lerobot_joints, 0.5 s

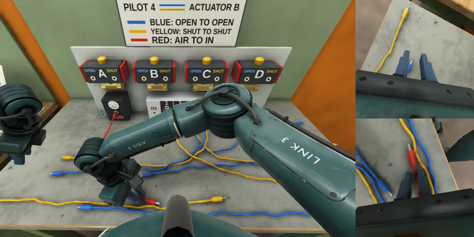R joints 88 -22 -111 78 -79 89 22, 282 118 18, -8 -33 -94, -97 24 0, 14. L joints 119 75 -128 117 -106 102 -38, 355 456 123, -12 49 -86, 98 22 -1, 23. Torso joints 356. Base. Head 0 42. Camera 113 0 490, 74 0 -67, 0 -100 0
{"right_j1.pos": 88.1, "right_j2.pos": -22.2, "right_j3.pos": -110.7, "right_j4.pos": 78.1, "right_j5.pos": -79.4, "right_j6.pos": 88.5, "right_j7.pos": 22.3, "right_grip.pos": 13, "left_j1.pos": 118.7, "left_j2.pos": 74.8, "left_j3.pos": -128.2, "left_j4.pos": 116.8, "left_j5.pos": -106.3, "left_j6.pos": 102.1, "left_j7.pos": -38.2, "left_grip.pos": 21, "t1.pos": 355.7, "forward.pos": 0.0, "left.pos": 0.0, "turn_left.pos": 0.0, "pan.pos": 0.0, "tilt.pos": 42.0}

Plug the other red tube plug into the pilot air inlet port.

{"right_j1.pos": 88.0, "right_j2.pos": -21.3, "right_j3.pos": -111.1, "right_j4.pos": 76.6, "right_j5.pos": -79.7, "right_j6.pos": 88.4, "right_j7.pos": 20.0, "right_grip.pos": 13, "left_j1.pos": 118.7, "left_j2.pos": 74.9, "left_j3.pos": -128.1, "left_j4.pos": 116.8, "left_j5.pos": -106.3, "left_j6.pos": 102.1, "left_j7.pos": -38.2, "left_grip.pos": 21, "t1.pos": 355.7, "forward.pos": 0.3, "left.pos": 0.0, "turn_left.pos": 0.0, "pan.pos": 0.1, "tilt.pos": 42.0}
